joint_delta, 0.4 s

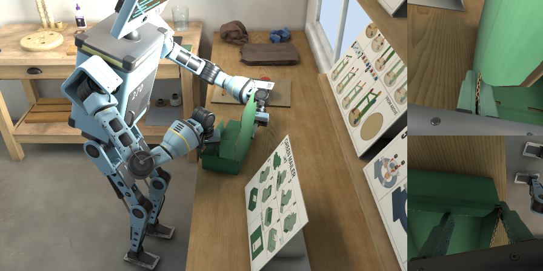R joints 63 26 -57 108 -126 100 -46, 431 -87 858, 3 15 -99, -94 -32 -8, 62. L joints 63 26 -46 59 111 -70 -86, 564 110 848, -1 -90 -43, -100 0 2, 2. Torso joints 462. Base. Camera 915 -1368 1938, -30 76 -58, 94 34 -4

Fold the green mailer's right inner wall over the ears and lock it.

R589532383476553497301512 L495494504489507495486498 B500500500
